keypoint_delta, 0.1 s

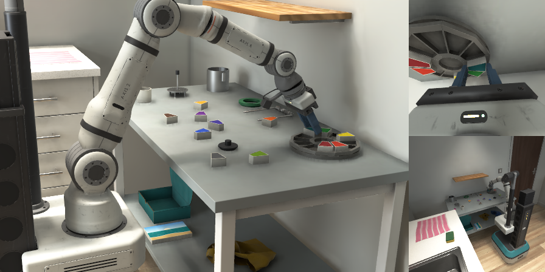R 318 453 1509, 49 85 17, -32 0 95, 43. Base. Camera 498, 0 31 95, 100 -1 0

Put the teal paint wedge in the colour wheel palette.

R500504500498500505502500494 B500500500
